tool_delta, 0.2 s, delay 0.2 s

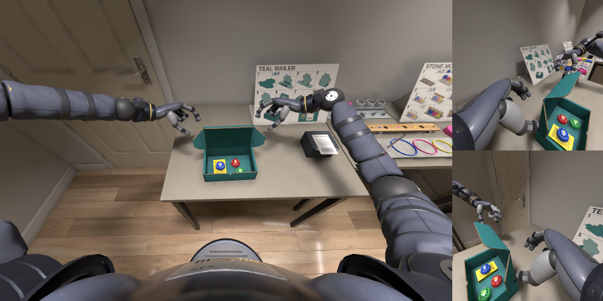R 152 404 454, -63 73 -26, -57 -21 79, 54, tips 15 12 125, 24 81 125, 6 81 125, -10 40 66, -22 39 59. L -132 405 432, 66 73 -17, -46 21 -86, 54, tips 15 -12 125, 23 -81 125, 7 -81 125, -10 -40 66, -22 -39 59. Base. Head 0 53. Camera 604, 0 80 60, 100 0 0

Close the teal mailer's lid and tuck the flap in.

R498509530520493483501t500500500i500500500m500500500r500500499l500500500 L498491530480492519499t500500500i500500500r500500500l500500500 B500500500 E501500
